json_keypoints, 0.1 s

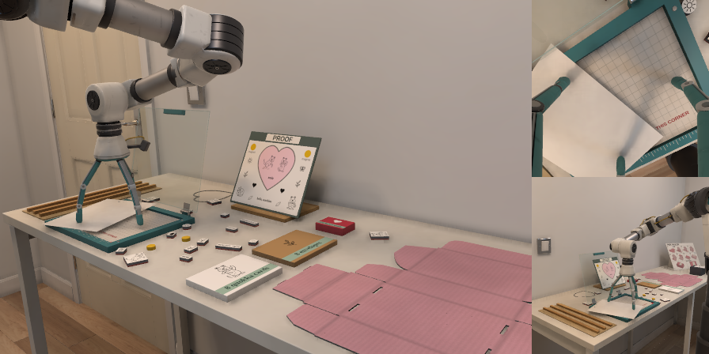R 349 -279 30, 0 1 -100, -94 33 0, 175, tips 0 -95 200, 83 48 200, -81 48 200. Base. Camera -866 -535 394, 97 -10 -23, -11 -99 -4
{"arm": {"points": [348.9, -279.5, 150.1, 440.8, -311.1, 29.8, 256.9, -246.6, 30.3], "thumb": [0.0, -95.4, 200.1], "index": [83.3, 48.2, 199.6], "middle": [-81.3, 47.9, 200.3]}, "base": [0.0, 0.0, 0.000]}

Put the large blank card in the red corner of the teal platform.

{"arm": {"points": [354.2, -261.9, 154.9, 435.2, -315.2, 34.5, 270.5, -211.0, 35.3], "thumb": [0.0, -96.4, 199.1], "index": [83.2, 47.9, 199.6], "middle": [-82.8, 47.9, 200.0]}, "base": [0.1, 0.0, 0.000]}
